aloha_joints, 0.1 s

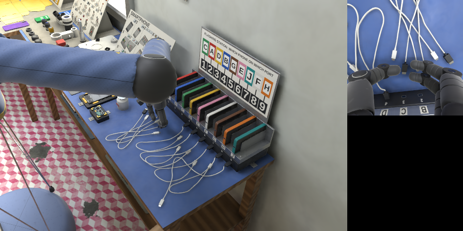R joints 91 50 -112 110 -69 -9 71, 693 -321 36, 4 -1 -100, 23 97 0, 20, tips 0 -22 158, 15 20 160, -15 20 160. Torso joints 718. Base. Camera 107 -1206 1001, 45 60 -66, 81 -59 1
[1.597, 0.881, -1.961, 1.911, -1.202, -0.153, 1.233, 0.13, 0.000, -0.022, 0.158, 0.015, 0.020, 0.160, -0.015, 0.020, 0.160, 0.718, 0.000, 0.000, 0.000]

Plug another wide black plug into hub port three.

[1.576, 0.878, -1.962, 1.892, -1.185, -0.154, 1.208, 0.13, 0.000, -0.022, 0.159, 0.015, 0.020, 0.160, -0.015, 0.020, 0.160, 0.718, 0.000, 0.000, 0.000]
